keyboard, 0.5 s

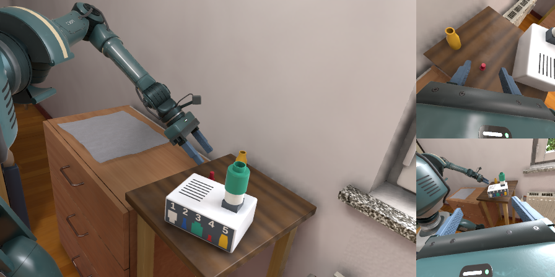R -164 256 128, 28 17 94, 95 5 -29, 110. L 35 451 779, 70 67 -25, -34 0 -94, 64. Base. Camera 1312, 5 46 89, 99 -11 0

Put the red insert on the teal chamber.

L> f1 w1
